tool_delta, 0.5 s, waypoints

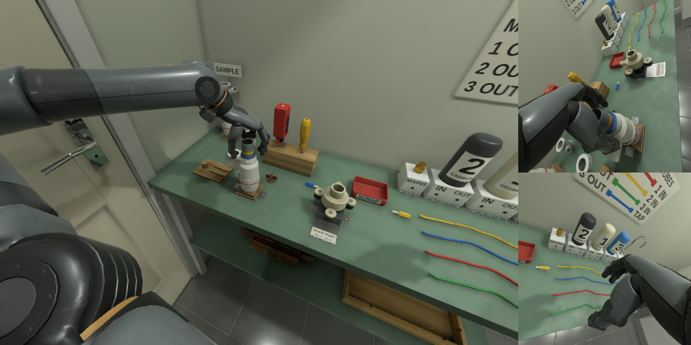R 442 250 162, 0 100 0, 85 0 52, 74, tips 17 1 123, 28 92 125, 6 92 124, -13 40 67. L -31 323 454, -3 100 -1, -94 -3 -33, 63, tips 17 -7 124, 27 -86 125, 6 -87 125, -13 -40 66. Base. Camera 483, 0 66 75, 100 0 0

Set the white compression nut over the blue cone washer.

R500500500500500500499t500500500i500500500m500499500r500500499 L494500439500500493501t500501500i500500500m500500500r500500500 B500500500
